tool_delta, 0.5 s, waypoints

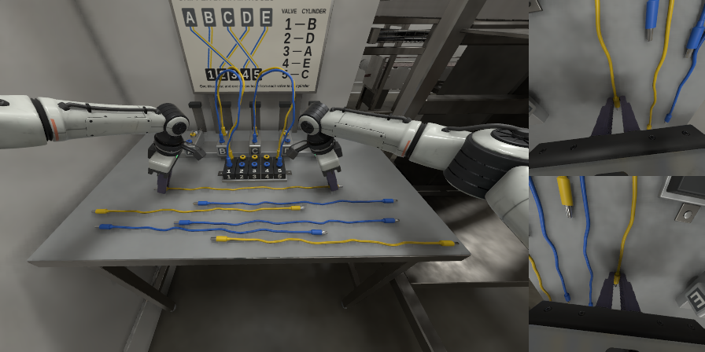R 231 426 415, 42 91 1, -3 0 100, 13. L -335 425 404, -43 90 -1, 2 0 -100, 17. Base. Head 0 43. Camera 442, 0 68 73, 100 0 0

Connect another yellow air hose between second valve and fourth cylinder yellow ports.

R496501489500504501494 L496499490500505500490 B500500500
